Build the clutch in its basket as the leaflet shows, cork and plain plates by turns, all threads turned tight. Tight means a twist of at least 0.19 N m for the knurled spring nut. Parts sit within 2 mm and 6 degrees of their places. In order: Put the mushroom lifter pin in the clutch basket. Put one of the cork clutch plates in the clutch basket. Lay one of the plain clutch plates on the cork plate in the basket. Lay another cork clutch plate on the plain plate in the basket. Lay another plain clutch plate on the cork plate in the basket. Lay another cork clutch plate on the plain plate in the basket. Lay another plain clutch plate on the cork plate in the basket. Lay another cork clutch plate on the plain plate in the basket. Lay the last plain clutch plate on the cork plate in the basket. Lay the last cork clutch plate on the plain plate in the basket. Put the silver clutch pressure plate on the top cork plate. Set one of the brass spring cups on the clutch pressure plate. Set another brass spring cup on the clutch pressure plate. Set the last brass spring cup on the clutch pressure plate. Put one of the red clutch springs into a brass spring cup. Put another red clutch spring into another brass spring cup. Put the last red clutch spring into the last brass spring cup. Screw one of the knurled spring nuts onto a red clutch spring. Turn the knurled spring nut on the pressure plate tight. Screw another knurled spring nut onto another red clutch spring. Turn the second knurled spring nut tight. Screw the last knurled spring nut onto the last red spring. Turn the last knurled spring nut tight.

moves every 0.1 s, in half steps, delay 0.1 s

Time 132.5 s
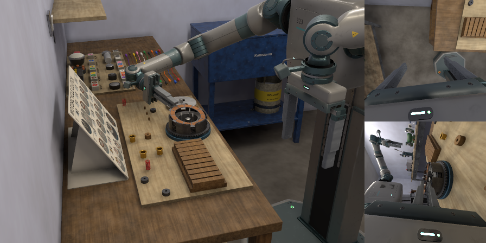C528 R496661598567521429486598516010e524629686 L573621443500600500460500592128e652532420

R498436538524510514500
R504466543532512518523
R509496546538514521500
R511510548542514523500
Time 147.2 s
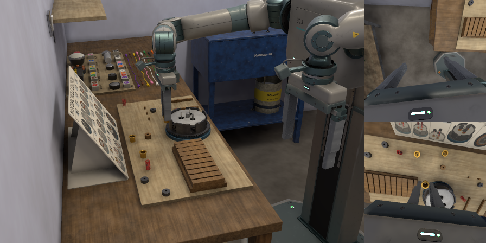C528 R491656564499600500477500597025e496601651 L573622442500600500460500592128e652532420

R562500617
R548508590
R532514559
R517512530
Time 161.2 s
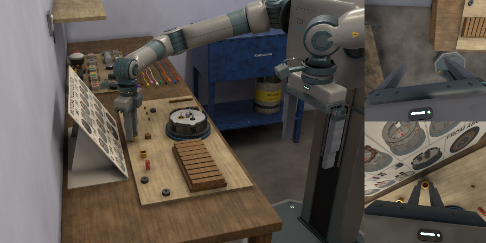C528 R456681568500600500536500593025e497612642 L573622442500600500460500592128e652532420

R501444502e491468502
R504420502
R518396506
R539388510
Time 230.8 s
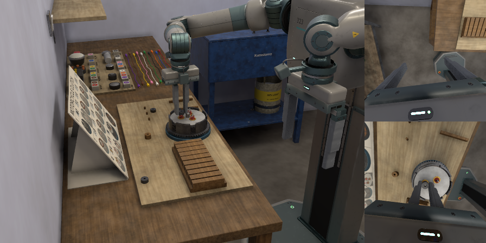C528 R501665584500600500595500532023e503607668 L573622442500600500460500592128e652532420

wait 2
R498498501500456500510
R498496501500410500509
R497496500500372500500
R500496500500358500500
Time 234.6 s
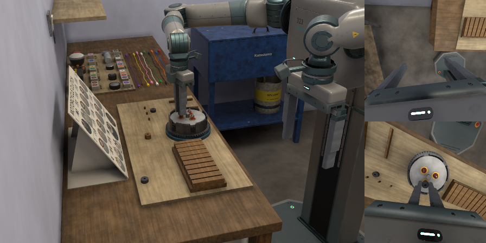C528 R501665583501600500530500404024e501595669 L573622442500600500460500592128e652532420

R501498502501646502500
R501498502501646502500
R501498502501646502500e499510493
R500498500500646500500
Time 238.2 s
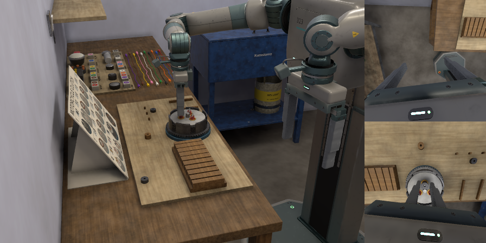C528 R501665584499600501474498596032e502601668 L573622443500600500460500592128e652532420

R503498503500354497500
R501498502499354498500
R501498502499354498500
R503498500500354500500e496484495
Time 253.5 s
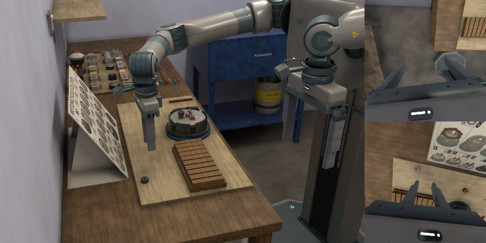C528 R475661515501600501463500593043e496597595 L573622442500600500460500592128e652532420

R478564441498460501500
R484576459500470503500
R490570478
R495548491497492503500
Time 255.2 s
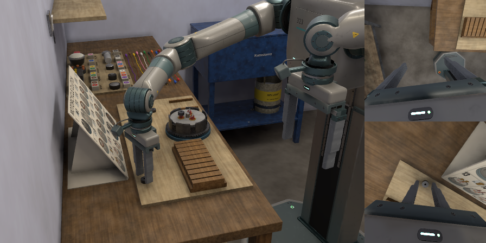C528 R471683504500600501441499581043e503607583 L573622442500600500460500592128e652532420

hold
hold
R500498503500500500460
R500498503500500500460
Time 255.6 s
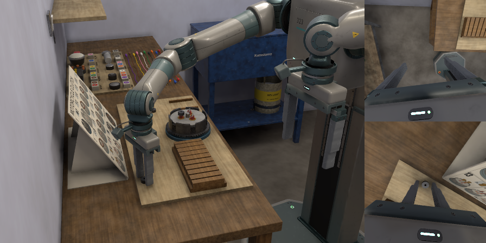C528 R472684504500600500441499581038e503607583 L573622442500600500460500592128e652532420

R501498502500500500462
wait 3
R501486502
R501468502
R501436504
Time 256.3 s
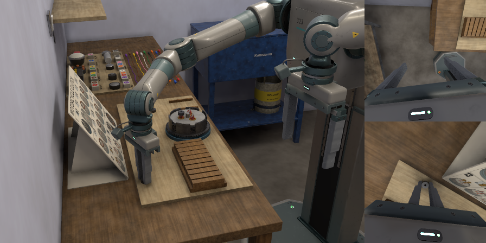C528 R472684504500600501441499581023e503606583 L573622442500600500460500592128e652532420

R503408507499498498500
R508388516499490498500
R516384529499478498500
R521406542500466500500
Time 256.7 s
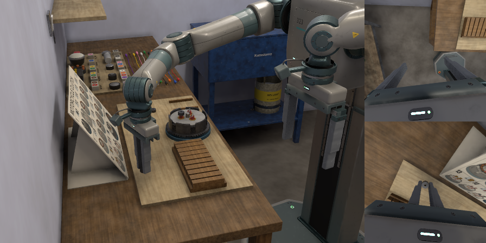C528 R472670505500600500439500579023e499598587 L573622442500600500460500592128e652532420

R527436553502458499500
R531466557502452499500
R531486557502450499500
R531496557500450500500
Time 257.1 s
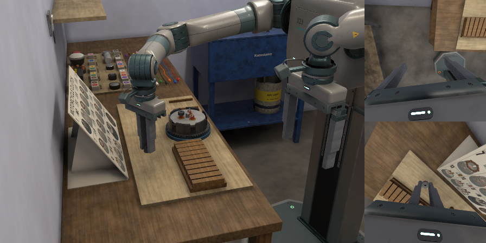C528 R476659513500600500422500563023e495594598 L573622442500600500460500592128e652532420

R530498558500452500500
R532498559502452499500
R532498559502452499500
R532498559500450497500
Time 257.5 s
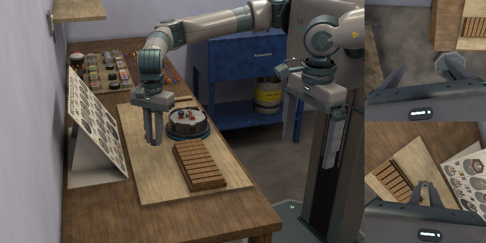C528 R481659522499600500408499539023e493595608 L573622442500600500460500592128e652532420

R531500557500450497500
R530498558500450497500
R531498557500452500500
R532498559500452500500
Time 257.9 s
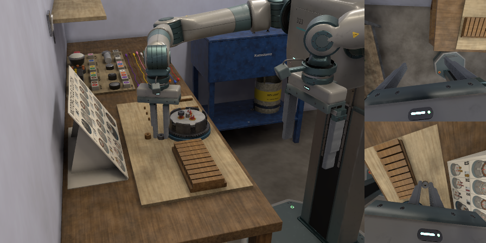C528 R486659531500600500401500511023e492595617 L573622442500600500460500592128e652532420

R532498559500450500500
R530498558502450499500
R530498558502450499500
R531498557502452499500
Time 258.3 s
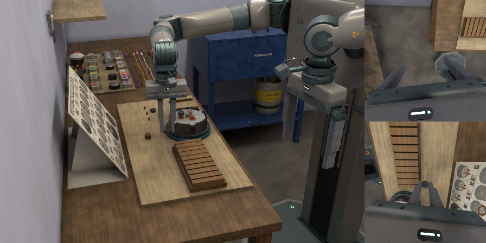C528 R491659540500600500401500483023e492595626 L573622442500600500460500592128e652532420

R531500557500452500500
R531498557500452500500
R531498557500450500500
R531498557502450499500
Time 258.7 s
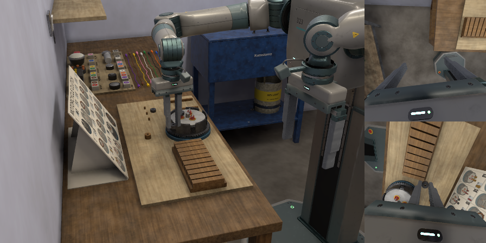C528 R496659549499600500410499457023e492594635 L573622442500600500460500592128e652532420

R531498557500450497500
R531500557500452497500
R531500560500452500500
R532498559500452500500
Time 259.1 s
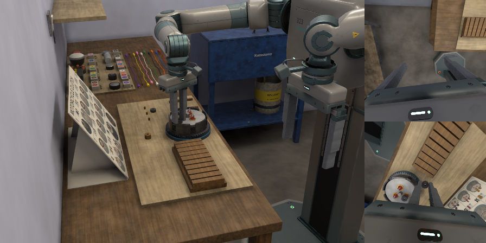C528 R501659558500600500425500433023e493594644 L573622442500600500460500592128e652532420

R531498557500450500500
R531498557502450499500
R531498557502450499500
R531498557500452500500
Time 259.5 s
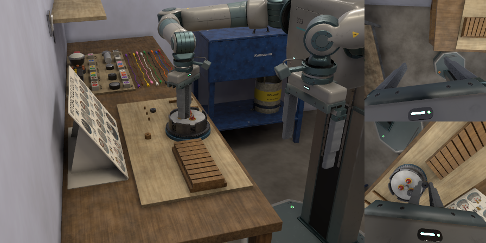C528 R505659567500600500447500415023e495594653 L573622442500600500460500592128e652532420

R531498557500452500500
R530498553500454500500
R526500548502458499500
R520506538502468499500
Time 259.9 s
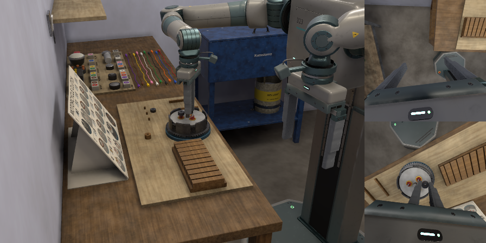C528 R510659576499600500472499404023e498593661 L573622443500600500460500592128e652532420

R513512526502480499500
R509512514500490500500
hold
hold
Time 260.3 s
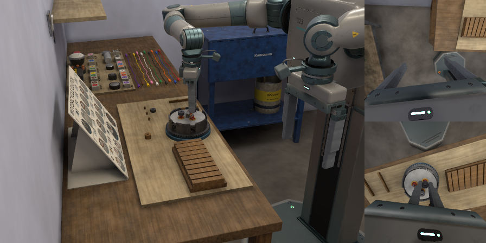C528 R512661580500600500483500401023e499594664 L573622443500600500460500592128e652532420

hold
R501498502
hold
R501500502
R500502503
R500506503
R500508503
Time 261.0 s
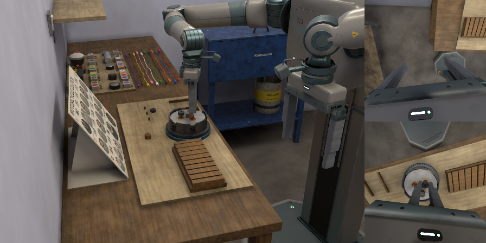C528 R512662580500600500484500401023e499594664 L573622442500600500460500592128e652532420

R501510502
R501510502
R501510502
R501510502
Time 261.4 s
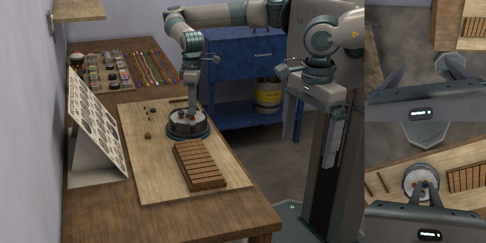C528 R512663580500600500483500401023e499596664 L573622442500600500460500592128e652532420

R501510502
hold
hold
hold
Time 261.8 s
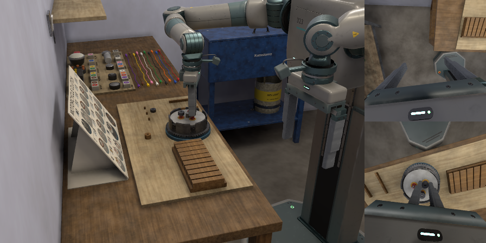C528 R512664580500600500483500401023e499596664 L573622442500600500460500592128e652532420

hold
R503504503500544500500
R503504503500590500500e500506497
R503504503500626500500
R503504503500640500500
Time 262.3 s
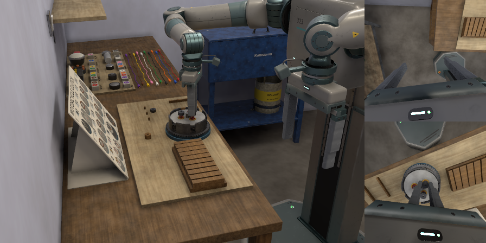C528 R512664580500600500457500410023e499596664 L573622442500600500460500592128e652532420

R503504500500642500500
R501504502500644500500
R501504502500644500500e503518497
R501504502500646500500
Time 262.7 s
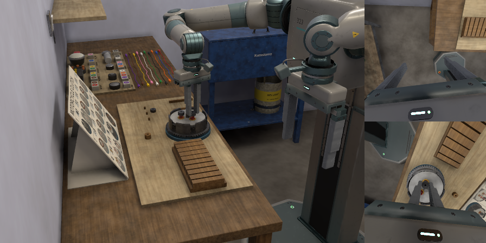C528 R512664580500600500406500467023e500599664 L573622443500600500460500592128e652532420

R501504502500644500500
R501504502500644500500e503514500
R501504502500644500500
R501504502500646500500
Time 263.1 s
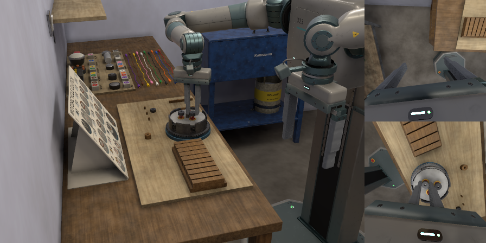C528 R512664580500600500411500545023e500601664 L573622442500600500460500592128e652532420

R501504502500646500500
R501504502500646500500
R501504502500644500500e503516497
R501504502500644500500
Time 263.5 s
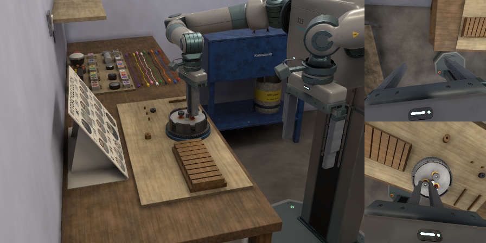C528 R512664580500600500472500596023e501604664 L573622442500600500460500592128e652532420

R501504502500644500500
R501504502500644500500
R500504503500644500500
R500504503500638500500e505518496
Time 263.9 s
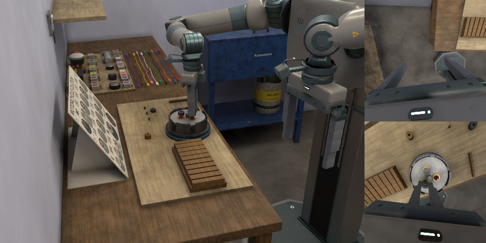C528 R512664580500600500550500587023e501607664 L573622442500600500460500592128e652532420

R501504504500600500500
R501504504500556500500
R503504503500522500500
hold
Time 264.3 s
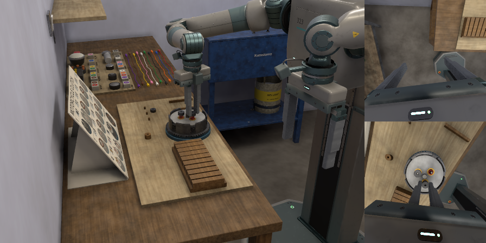C528 R512664580500600500587500550023e502608664 L573622442500600500460500592128e652532420

hold
hold
R501502504502454499510
R501500504502408499509
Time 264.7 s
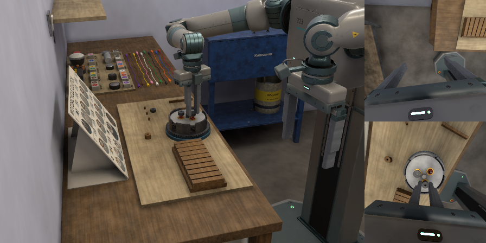C528 R512664580500600500587500549023e502608664 L573622442500600500460500592128e652532420

R501498504500370500500
R501496502500360500500e493476501
R501496502500356500500
R501498502500354500500
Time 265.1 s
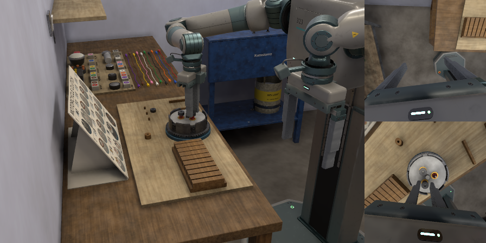C528 R512665581500600501537499593032e501605664 L573621443500600500460500592128e652532420

R501498502500354500500
R503498503500354500500
R501498502499354498500
R501498502499354498500e497482503
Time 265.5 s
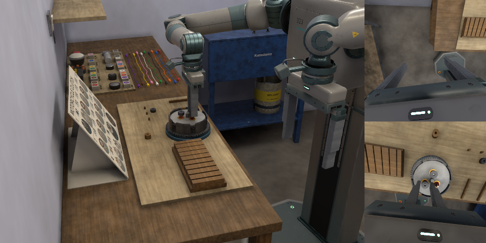C528 R512664581500600501457499590032e500603664 L573622442500600500460500592128e652532420

R501500502499354498500
R501500502499354498500
R501498502500354500500
R501498502500356500500
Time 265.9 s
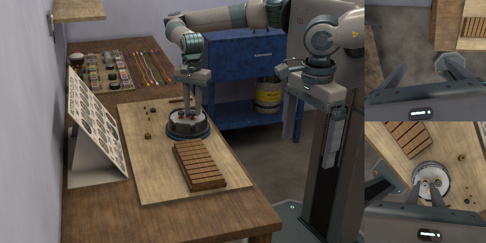C528 R512664581500600501404500530032e500601664 L573622442500600500460500592128e652532420

R501498502500356500500e496482498
R501498502499354498500
R501498502499354498500
R501498502499354498500
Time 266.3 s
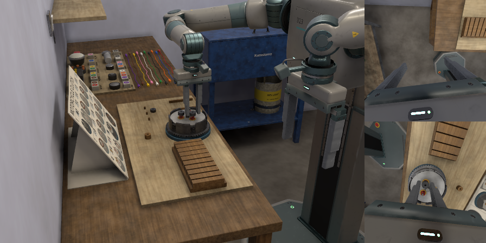C528 R512664581500600501413500450032e500598664 L573621442500600500460500592128e652532420

R501500502500354500500
R501500502500354500500e496486495
R501498502500354500500
R501498502500354500500
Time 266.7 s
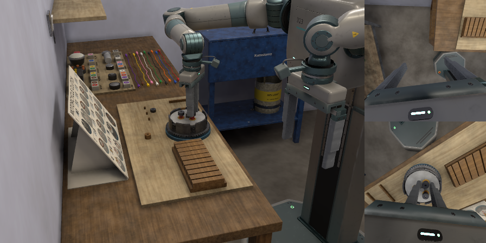C528 R512665581500600500478500403032e499596664 L573622443500600500460500592128e652532420

R501498502500354500500
R501498502500354500500e496482495
R501498502500356500500
R501498502502356499500
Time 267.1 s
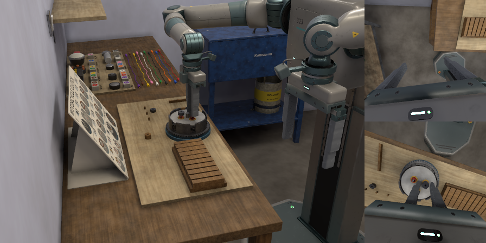C528 R512664581500600500556500417032e499593664 L573622443500600500460500592128e652532420

R501498502500354500500
R501500502500368500500
R503500503500446500500
R501498502500536500468e499498498
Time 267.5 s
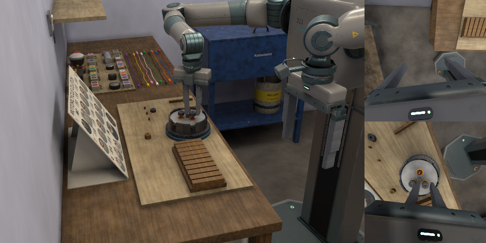C528 R512664580500600500598500481032e498592664 L573622442500600500460500592128e652532420

R501498502500606500500
R501498502500636500500
R501498502500644500500
R501498502500646500500
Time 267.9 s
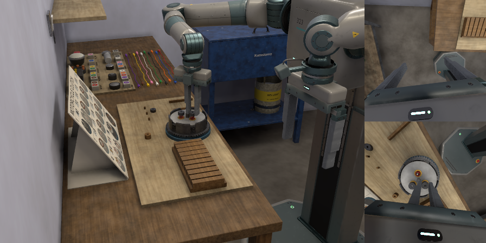C528 R512665581500600500576500435023e499593664 L573622442500600500460500592128e652532420

R500498503501646502500e502514499
R500498503501648502500
R500498503501648502500
R500498503501648502500e500510497
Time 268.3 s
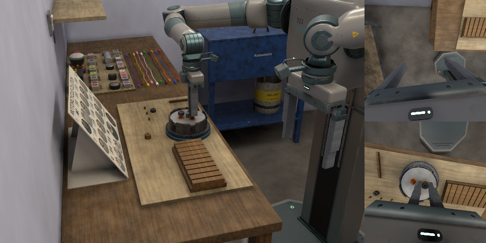C528 R513665580501600500503500400023e499596664 L573621442500600500460500592128e652532420

R498498504501646502500
R498498504501646502500
R499498506501646502500
R499498506501648502500
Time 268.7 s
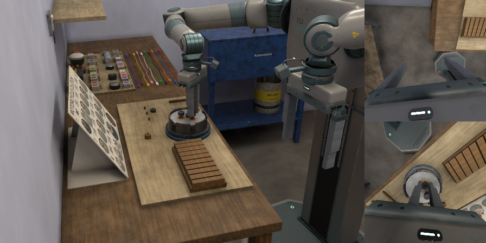C528 R512665580500600500429500430023e500598664 L573622442500600500460500592128e652532420

R499498506501648502500e502514499
R499500506503648500500
R501500507503646500500
R502500506503646500500e500512497
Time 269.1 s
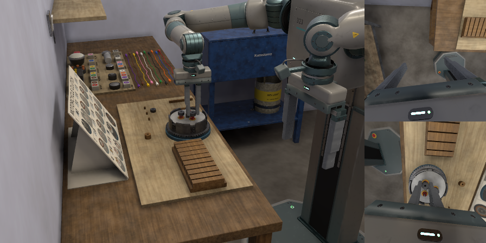C528 R512665580500600500400500505023e500601664 L573622442500600500460500592128e652532420

R502500506501646502500
R502500506501646502500
R502500506501646502500
R504500505503646500500e501514494
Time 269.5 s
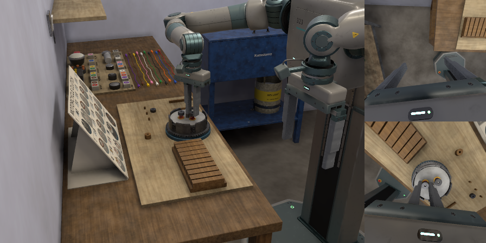C528 R512665580500600500436500577023e500603664 L573622442500600500460500592128e652532420

R504500505503646500500
R504500505502648499500
R504500505500648500500
R504500505500648500500
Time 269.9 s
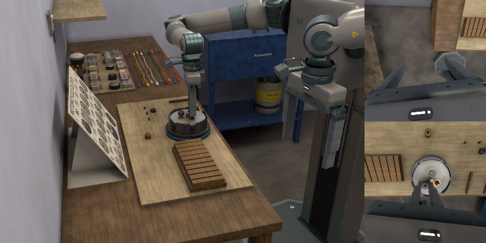C528 R512665580500600500514500599023e501606664 L573622443500600500460500592128e652532420

R505500503500646500500e503516495
R504500502500638500500
R504500502500600500500
R504500502500556500500
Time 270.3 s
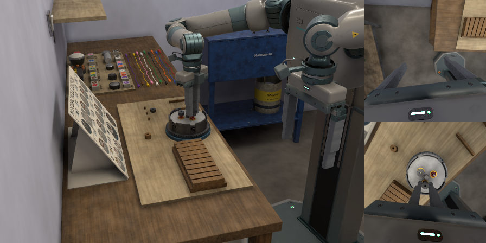C528 R512665581500600500581500559023e502608664 L573622443500600500460500592128e652532420

hold
hold
hold
hold
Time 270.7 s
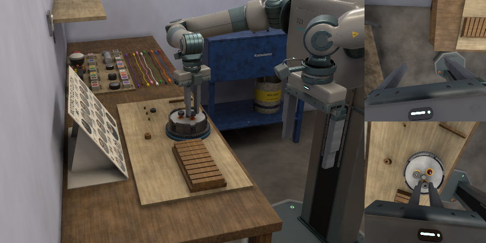C528 R512665581500600500589500545023e502609664 L573622443500600500460500592128e652532420

R503498500500454500510
R504498499500406500509
R502496499500368500500
R502496499500356500500e493478501
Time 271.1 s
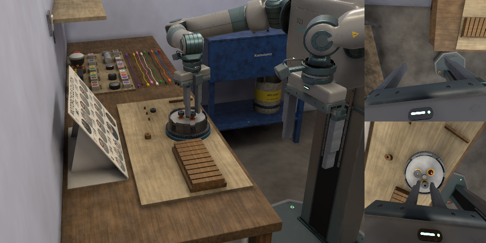C528 R512665580500600500573500569032e501608663 L573622443500600500460500592128e652532420

R501498502500354500500
R501498502500354500500
R501498502500354500500
R501498502499354498500
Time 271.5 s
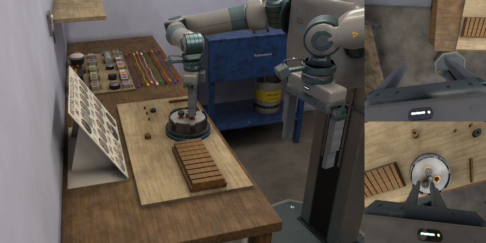C528 R512664580500600501499499600032e501604663 L573622442500600500460500592128e652532420

R501500502499354498500e497482503
R501498502499354498500
R501498502500352500500
R503498503500352500500
